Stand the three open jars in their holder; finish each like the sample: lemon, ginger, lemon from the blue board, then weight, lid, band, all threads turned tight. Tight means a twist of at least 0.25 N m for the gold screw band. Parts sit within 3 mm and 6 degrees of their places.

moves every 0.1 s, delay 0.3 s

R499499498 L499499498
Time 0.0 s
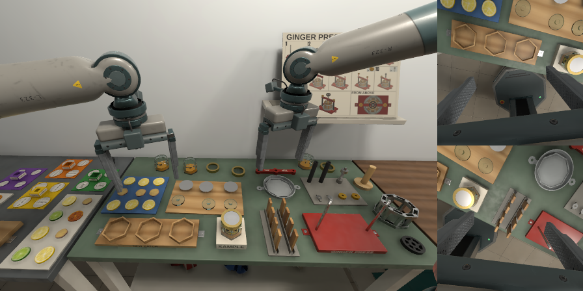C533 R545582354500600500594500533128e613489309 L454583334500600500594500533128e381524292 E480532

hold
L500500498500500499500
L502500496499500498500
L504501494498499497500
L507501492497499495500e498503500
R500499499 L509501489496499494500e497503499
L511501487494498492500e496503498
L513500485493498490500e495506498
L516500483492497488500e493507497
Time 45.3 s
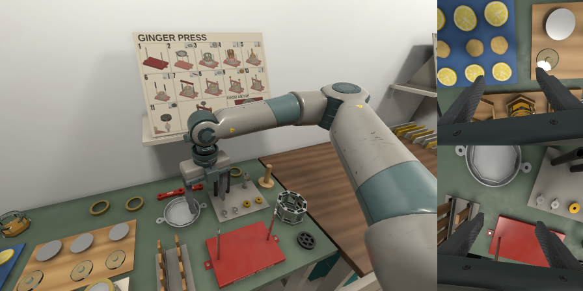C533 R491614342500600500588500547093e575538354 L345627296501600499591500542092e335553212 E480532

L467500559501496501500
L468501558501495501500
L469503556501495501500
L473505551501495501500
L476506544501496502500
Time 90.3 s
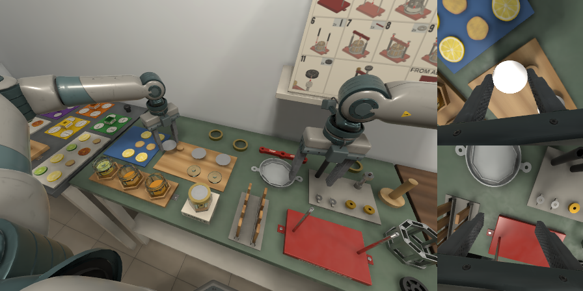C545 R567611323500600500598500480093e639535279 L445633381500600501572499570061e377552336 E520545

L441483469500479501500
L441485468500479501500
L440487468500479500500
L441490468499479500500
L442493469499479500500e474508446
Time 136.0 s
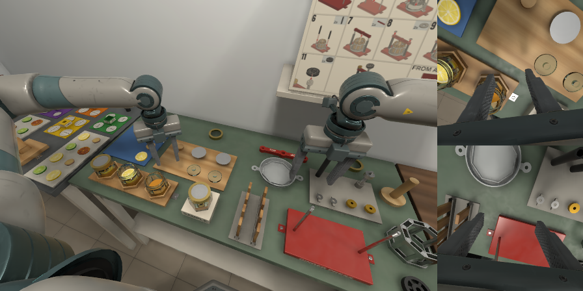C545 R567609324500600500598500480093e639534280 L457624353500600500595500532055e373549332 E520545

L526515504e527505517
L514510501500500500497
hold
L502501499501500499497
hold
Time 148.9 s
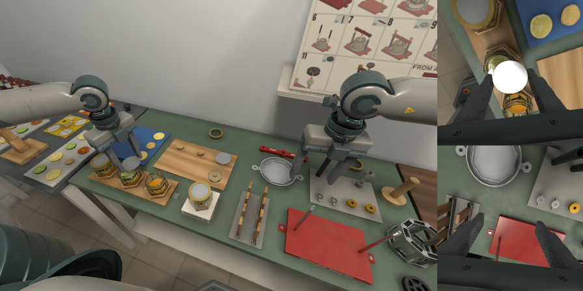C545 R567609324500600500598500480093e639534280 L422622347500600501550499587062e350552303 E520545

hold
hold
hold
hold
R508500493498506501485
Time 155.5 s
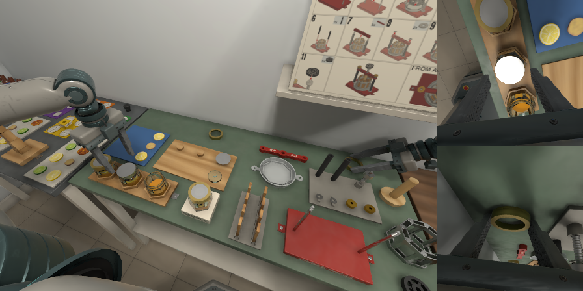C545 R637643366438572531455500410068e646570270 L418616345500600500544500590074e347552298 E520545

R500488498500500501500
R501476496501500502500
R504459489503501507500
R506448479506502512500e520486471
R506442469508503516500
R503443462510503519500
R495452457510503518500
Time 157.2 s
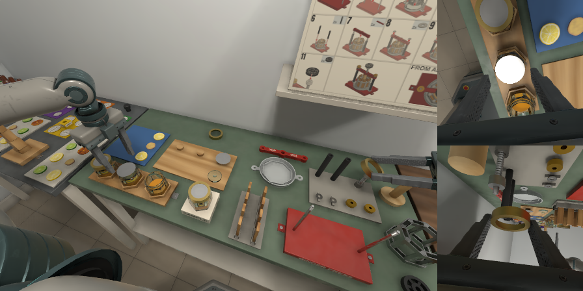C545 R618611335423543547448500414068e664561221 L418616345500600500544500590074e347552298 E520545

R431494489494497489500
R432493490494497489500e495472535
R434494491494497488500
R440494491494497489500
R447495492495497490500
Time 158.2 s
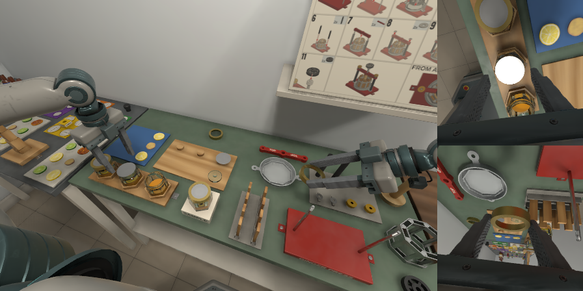C545 R566607327436570532455500411068e661542240 L418616345500600500544500590074e348552298 E520545

hold
hold
hold
B500505500
B499513500
B498523500
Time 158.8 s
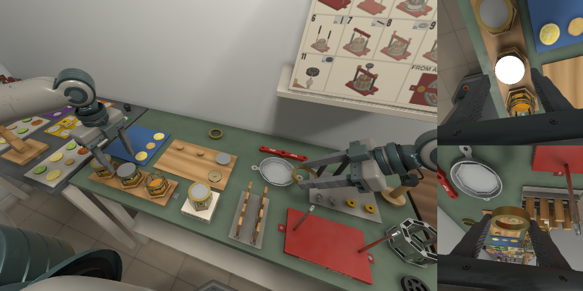C545 R561607326438572531455500411068e659539244 L418616345500600500544500590074e347552298 E520545

R496498500 B497532500
B496541500
B495549500
B495555501
B494560501
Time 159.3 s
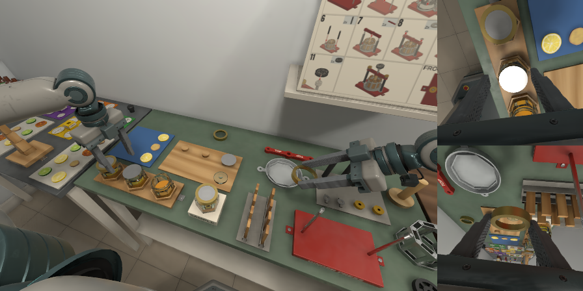C545 R561607326437572531455500411068e658539244 L418616345499600501544500590074e346552298 E520545

B494564500
B494568500
B494570501
B493570501
B493569500
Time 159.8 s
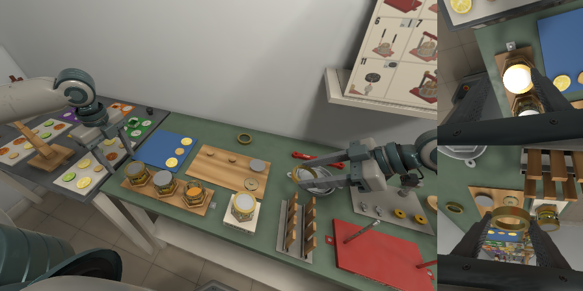C545 R561607326438572531455500411068e659539244 L418616345500600500544500590074e347552298 E520545

B493566500
B494563500
B495558501
B495552501
B496545500
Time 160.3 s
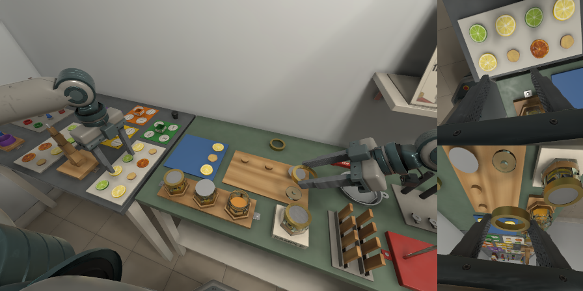C545 R561607326438572531455500411068e660539244 L418616345500600500544500590074e348552298 E520545

B497537500
B497529500
B498520500
B499510500
hold
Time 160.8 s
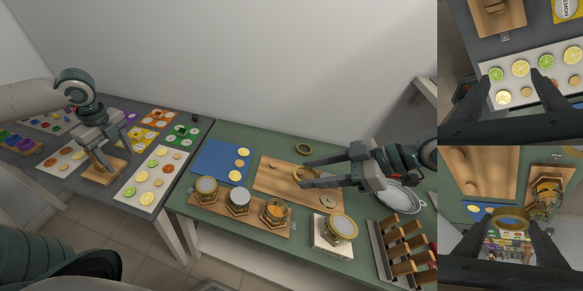C545 R562607326438572531455500411068e660539244 L419616345500600500544500590074e349552298 E520545

hold
hold
hold
hold
hold
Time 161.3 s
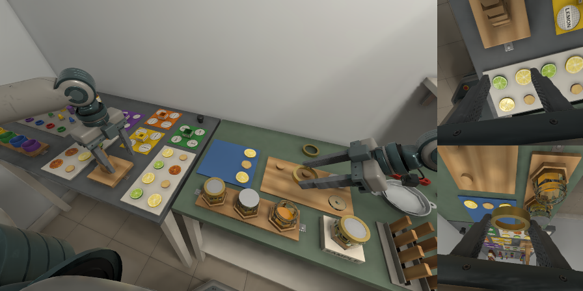C545 R561607326438572531455500411068e659539244 L419616345500600500544500590074e348552298 E520545

hold
hold
R497497497500492500500
R493494496500485500500
R486493494500479500500
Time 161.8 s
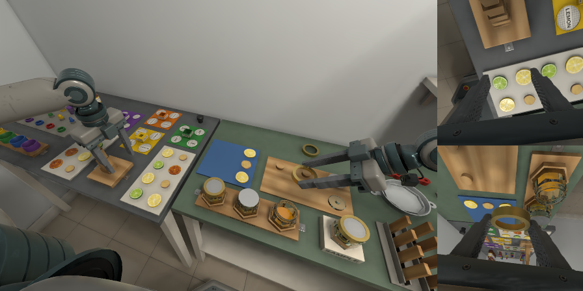C545 R561607326438572531455500411068e659539244 L418616345500600500544500590074e348552298 E520545

R480493494500477500500
R473497492500476501500
R468500492500476501500
R465504491500476501500e481508542
R465507491500476500500
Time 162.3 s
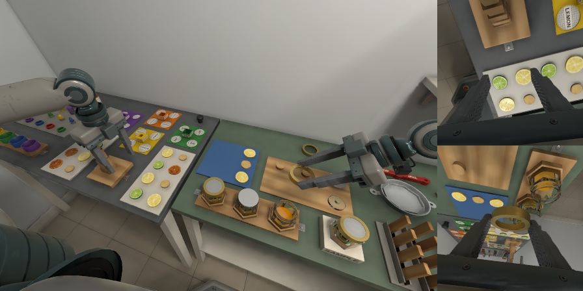C545 R557605325433572518473500404068e658541250 L418616345500600500544500590074e347552298 E520545

R465509492501476500500
R465511492501476500500
R466513492500476500500
R468514492500476500500
R470515491500476500500
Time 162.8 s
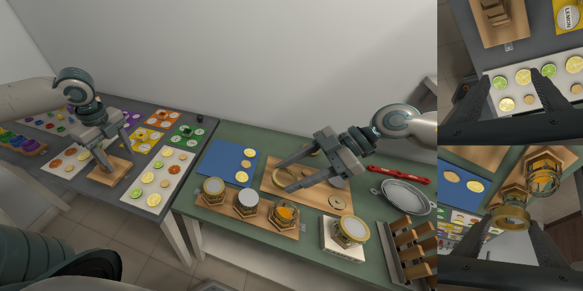C545 R544606322431572495508500400068e650544266 L418615345500600500544500590074e347552298 E520545

R472516492500476500500
R476516492500476500500
R479515493500476500500e465513535
R483514493500476500500e464511533 Le501498502
R487514494501477500500e466509529
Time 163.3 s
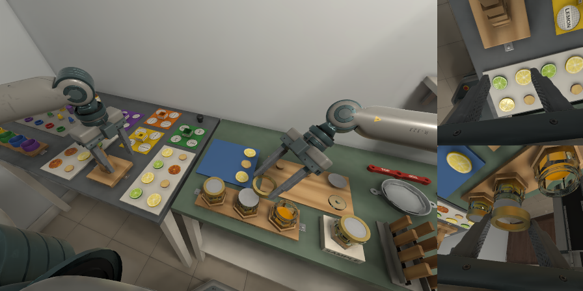C545 R531613319437572471541500409068e638550284 L418615345500600500544500590074e348552298 E520545

R492514495501480500500 Le501497502
R496513496501484500500
R499508497500490500500
hold
R501501498500498500500
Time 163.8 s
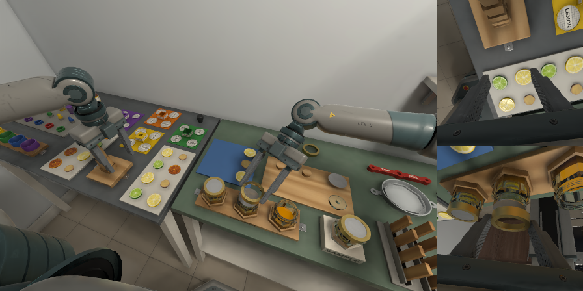C545 R524619317449572452568500427068e624555297 L418615345500600500544500590074e348552298 E520545

hold
hold
hold
R499500499
R498502500
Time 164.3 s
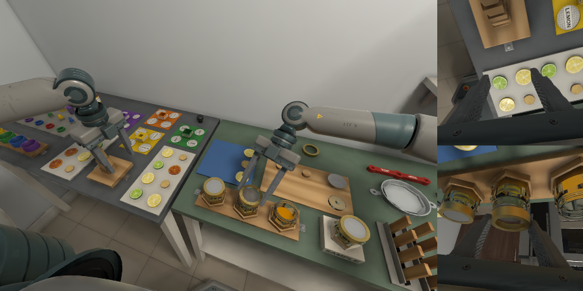C545 R523622316454572448575500434068e620557299 L418616345500600500544500590074e348552298 E520545

R497503500
R498504500
R499503499
R500503499
R500503499
R501504499
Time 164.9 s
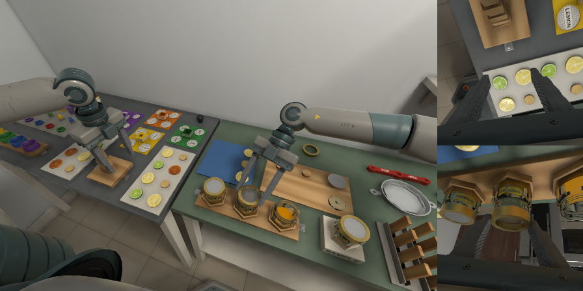C545 R522623317454572448575500434068e619558300 L418616345500600500544500590074e348552298 E520545

R501504499
R501504499
hold
R501503499
R501499499
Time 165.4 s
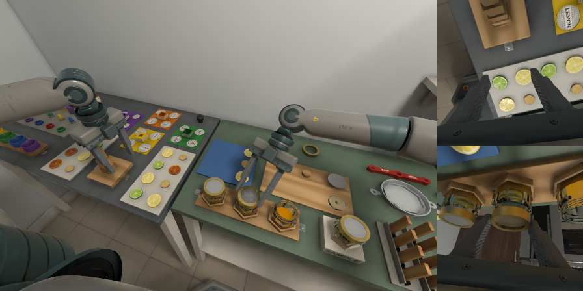C545 R522625317454572448575500434068e619559300 L418616345500600500544500590074e348552298 E520545

hold
hold
hold
hold
hold
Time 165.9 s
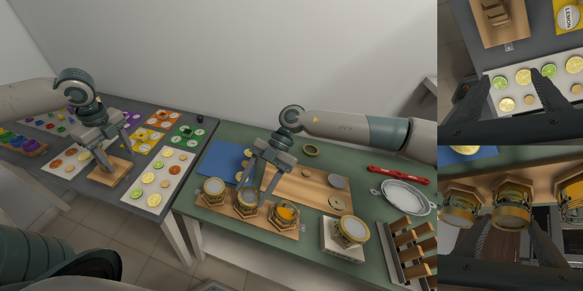C545 R522625317454572448575500434068e619559300 L418616345500600500544500590074e348552298 E520545

R500499499500500500511
hold
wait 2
R501500498502499499500
R501500498506496495500
R502500499511492491500
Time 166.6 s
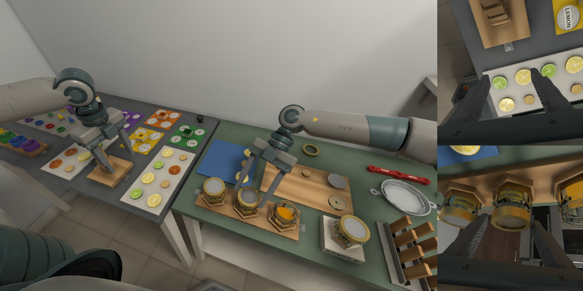C545 R522625317454572448575500434079e619559300 L418616345500600500544500590074e348552298 E520545

R501500499514490489500
R501501499515489489500
R501501499516490489500
R502501500516490489500
R502501499517490490500
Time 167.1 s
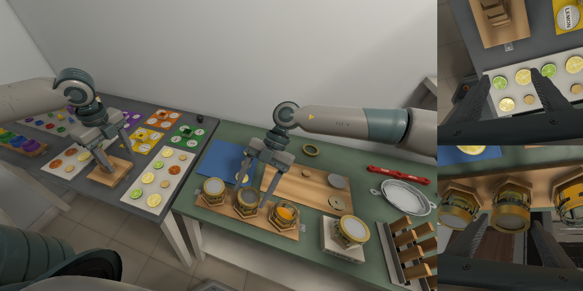C545 R522625317465581453580500440079e616554302 L418616345500600500544500590074e348552298 E520545

R502501500517489490500e485470506
R502500500517489491500
R501500501517489492500
R502501500518490492500
R501501500518490493500
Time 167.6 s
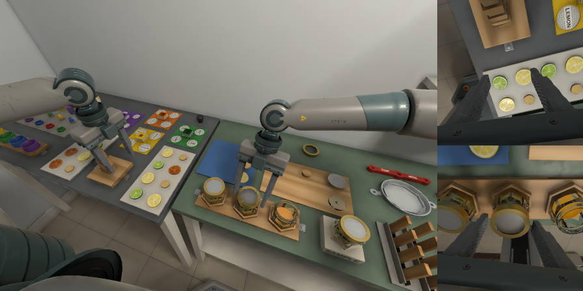C545 R523626317484594470588500453079e611543305 L418616345500600500544500590074e348552298 E520545

R502501500518490493500
R501500500516490494500
hold
hold
R501499500
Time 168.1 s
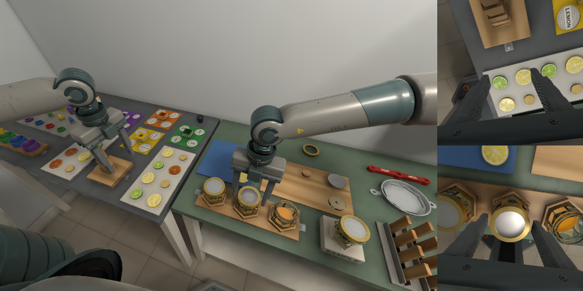C545 R523627318497600493594500466079e605532307 L419616345500600500544500590074e348552298 E520545

R501499499501500500500
R501499499
hold
R500499499500499500500
R501499499500484500500e499499500
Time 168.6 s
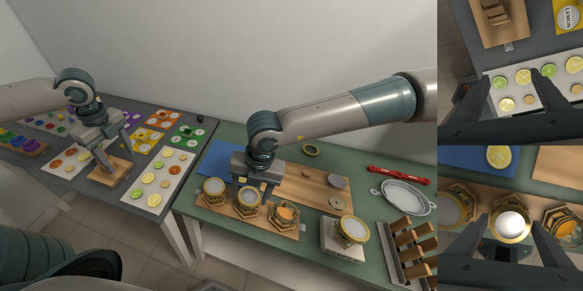C545 R523627318500600500595500470079e602529307 L419616345500600500544500590074e348552298 E520545

R501500499500464500500
R501500498500447500500
R501499498500439500500e500505501
R501499498500436500500
R501499499500435500500
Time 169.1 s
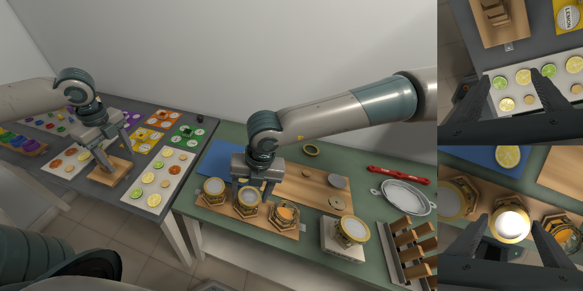C545 R524626318500600500600500492079e602529307 L419616345500600500544500590074e348552298 E520545

R500500499500435500500e501504501
R500499499500437500500
R500499499501452500500
R500499499501472500500
hold
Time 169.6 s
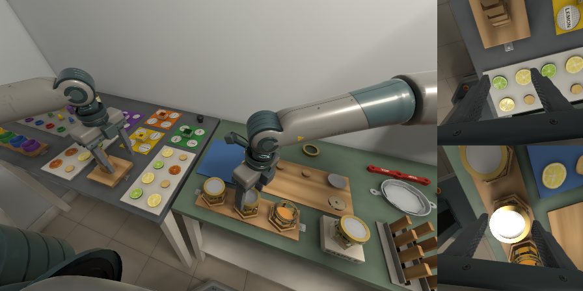C545 R524627318500600499568500573079e603531307 L419616345500600500544500590074e348552298 E520545

R501499499500496500500
hold
R501499499500500500480
hold
hold
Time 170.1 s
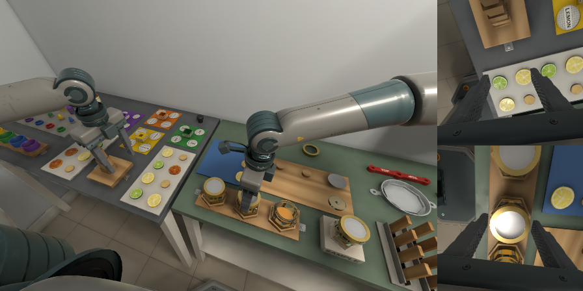C545 R524627318500600500540500592079e603532307 L419616345500600500544500590074e348552298 E520545

hold
R500500498500502500500
R500500498500519500500
R500500498500541500500e497499501
R501500499500560500500
R501501499500570500500e498495500
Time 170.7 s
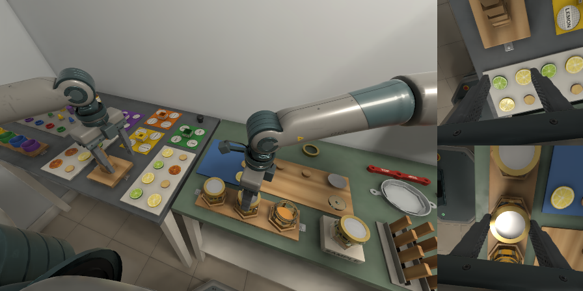C545 R524627318500600500541500591068e603532307 L419616345500600500544500590074e348552298 E520545

R501501499500573500500
R501501499500574500500
R501501499500574500500e498495500
R501501499500574500500
R501501499500574500500
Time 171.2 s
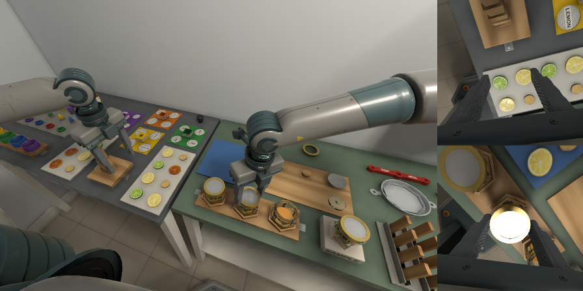C545 R524627318500600500596500529068e603530307 L419616345500600500544500590074e348552298 E520545

R501501499500574500500
R501501499500574500500e497494500
R501501499500574500500
R501501499500574500500
R501501499500574500500
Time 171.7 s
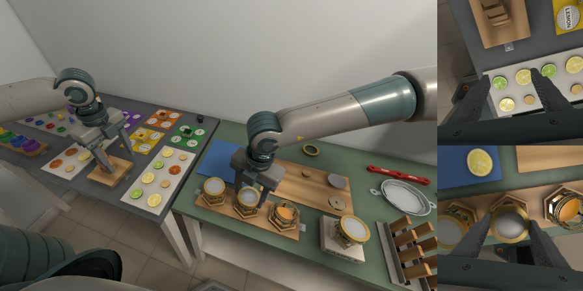C545 R524627318500600500573500432068e602529307 L419616345500600500544500590074e348552298 E520545

R501501499500574500500e496493500
R501501499500574500500
R501501499500574500500
R501501499500574500500
R501501498500575500500e496493500
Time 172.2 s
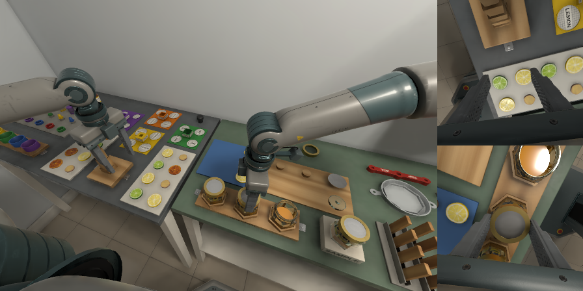C545 R524627318500600500478500403068e601526307 L419616345500600500544500590074e348552298 E520545

R501501498500575500500
R501501498500574500500
R501501498500574500500e494493500
R501500498500574500500
R501500499500574500500
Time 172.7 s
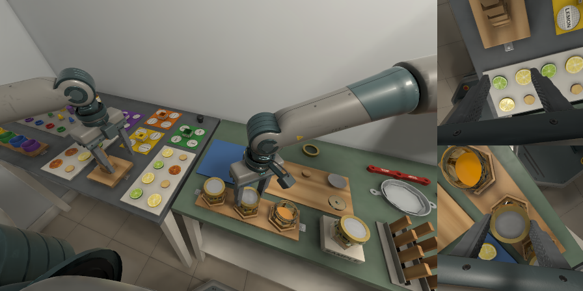C545 R524628318500600500404500471068e599523307 L419616345500600500544500590074e348552298 E520545

R501500499500574500500e493491500
R500500499500573500500
R500500498500555500500
R500500498500533500500
hold
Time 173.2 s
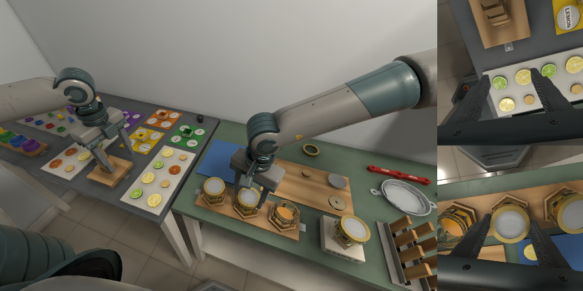C545 R524628318500600500427500568068e597519306 L419616345500600500544500590074e348552298 E520545

hold
hold
hold
R501500499500500500511
hold
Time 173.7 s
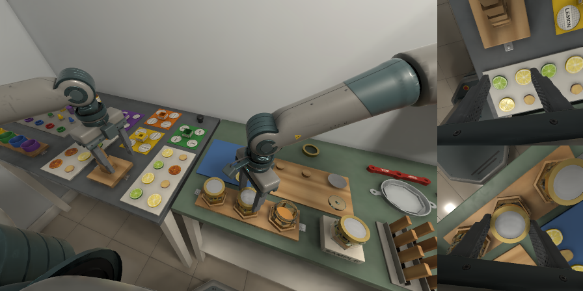C545 R524628318500600500458500591068e596517306 L419616345500600500544500590074e348552298 E520545

hold
hold
R500499499500491500500
R500499499500470500500e502504501
R500499499500448501500
R501499499500434501500
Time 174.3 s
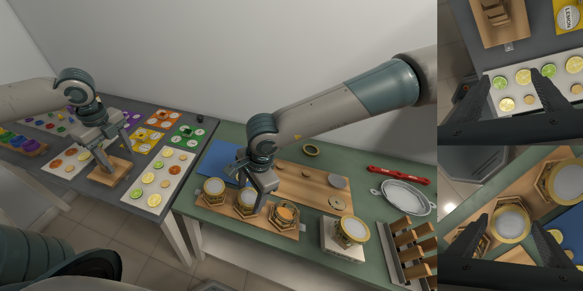C545 R524628318500600500458500591079e596518306 L419616345500600500544500590074e348552298 E520545

R501499498500428500500e506509501
R501500498500427500500
R500499499501426500500e501508502
R500499499500426500500
R501499499500426500500
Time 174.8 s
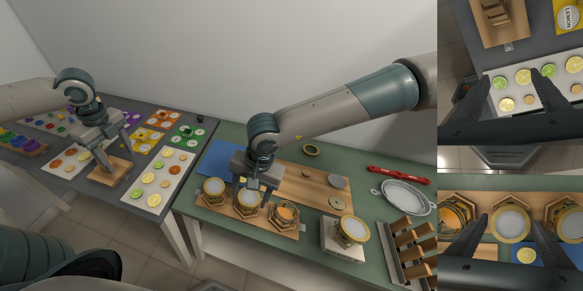C545 R524628318500600500407500537079e598521306 L419616345500600500544500590074e348552298 E520545

R501500498500426500500e504509501
R501500499500426501500
R500499499500426501500
R500499499500426500500e502507501
R501499499500426500500
